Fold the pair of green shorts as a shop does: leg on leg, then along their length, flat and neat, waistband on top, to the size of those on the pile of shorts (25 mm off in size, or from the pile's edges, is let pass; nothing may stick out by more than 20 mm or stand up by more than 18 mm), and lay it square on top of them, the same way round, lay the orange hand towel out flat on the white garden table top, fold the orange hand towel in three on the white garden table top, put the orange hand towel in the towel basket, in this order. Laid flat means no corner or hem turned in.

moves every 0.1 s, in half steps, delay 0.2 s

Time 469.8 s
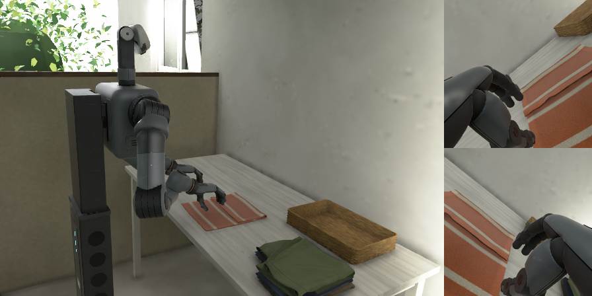C515 R494655605533593518581462546050t517514624i527580625m506580624r484580621e448606496 L470655657534593516416538460050t517487624i527420624m506420624r484420621e357601685

hold
hold
hold
hold
hold
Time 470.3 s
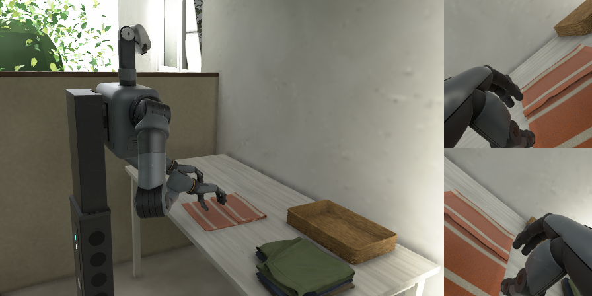C515 R494655605533593518581462546050t517514624i527580625m506580624r484580621e448606497 L470655657534593516416538461050t517487624i527420624m506420624r484420621e358601685

R490504499497500508500t500496500i500504500m500503500r500503500 L486504497497500508500t500503500i500497500m500497500r500497500
R484508498491500515500t500494500i501506500m500506500r499506500 L475508494494500517500t500506500i501494500m500494500r499494500
R482516498488500519500 L471516495492500521500
R484524500488500521500 L474524496490500521500
R486532499488500523500 L480532496490500523500
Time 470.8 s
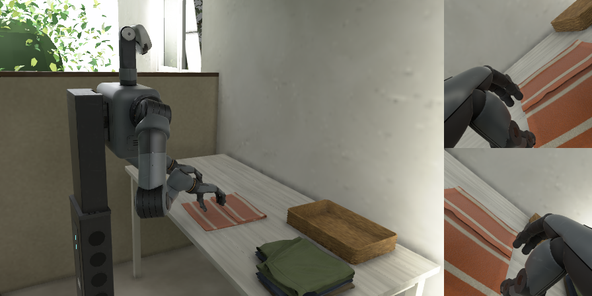C515 R492656605527595515583469547055t517511624i527583625m506583624r484583621e448606497 L467656656528595513414531459055t517489624i527417624m506418624r484417621e357600685

R486538497488500523500 L484538496490500523500
R489550495488500519500 L489548495490500521500
R494554497490500517500e511510515 L494554497492500519500e522510502
R498536498e511506509 L498536498
Re504502504
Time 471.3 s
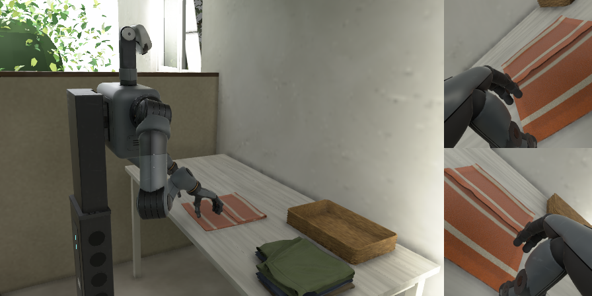C515 R488665603508600504587491549061t517508624i527586625m506586624r484586621e449609501 L461665655508600504410509457061t517492624i527414624m506414624r484414621e358600686

L500502500500500500500
R498500500500500500500 L498500498
L500502500
R502512500 L500512500
R502524498 L500524500500500502500
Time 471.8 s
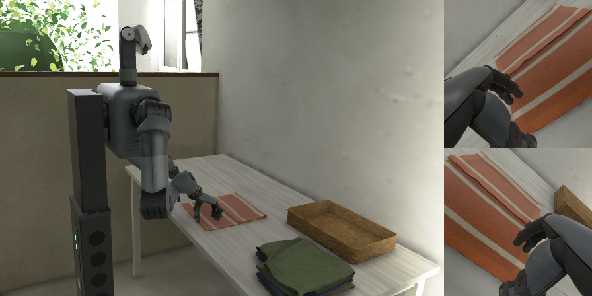C515 R487670603503600502587496549061t517508624i527586625m506586624r484586621e450610502 L461670655503600502410504457061t517492624i527414624m506414624r484414621e360601686

R502530496498502502500 L500530498
R500528496 L500526498498500500500
R500516498 L500516500498500500500
hold
L500502500
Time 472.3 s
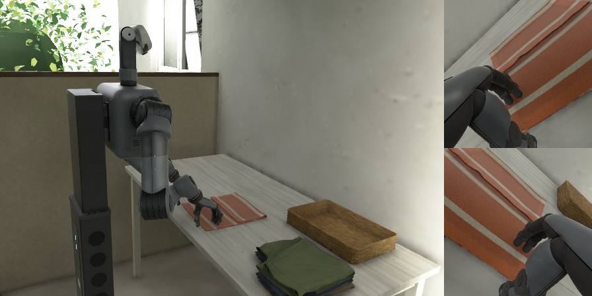C515 R488675603502600501588498548061t517508624i527586625m506586624r484586621e450610503 L461675654502600501410503457061t517492624i527414624m506414624r484414621e361602685

hold
R500502500
R500504500 L500504500
R500508500 L500508500
R500508500 L500508500
R500508500 L500508500
R500508500 L500508500
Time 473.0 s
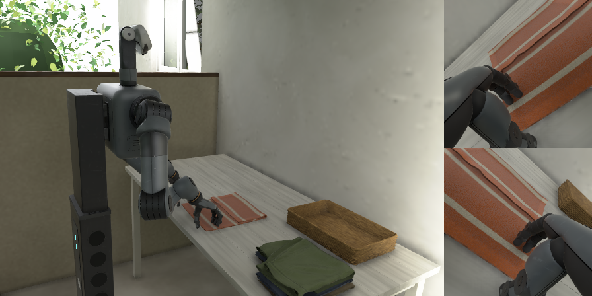C515 R487676603502600501588498548061t517508624i527586625m506586624r484586621e449610503 L461676654502600501410503457061t517492624i527414624m506414624r484414621e361603684

R500508500 L500508500
R500508500 L500508500
R500508500 L500508500
R500508500 L500508500
L500508500
